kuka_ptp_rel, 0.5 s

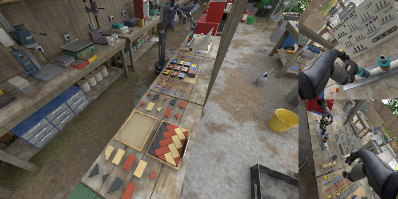R joints 15 80 33 97 109 -107 -29, 372 -480 423, 0 1 -100, 71 71 0, 27, tips 15 26 124, 23 68 126, 7 68 125, -10 40 66, -21 39 59. L joints 99 18 -99 122 59 -94 112, 443 2 231, 0 0 -100, -99 -12 0, 47, tips 15 -15 124, 24 -77 125, 6 -77 125, -10 -43 56, -22 -42 51. Torso joints 731. Base. Camera 864 -2421 959, -34 60 -72, 89 45 -5

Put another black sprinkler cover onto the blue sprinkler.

R: PTP_REL {A1 -0.01, A2 -0.04, A3 0.04, A4 -0.07, A5 -0.04, A6 -0.05, A7 -0.07}
R: GRIP(27.5)
L: PTP_REL {A1 -2.07, A2 -1.01, A3 -1.42, A4 -0.37, A5 -2.27, A6 0.47, A7 1.47}
L: GRIP(32.5)
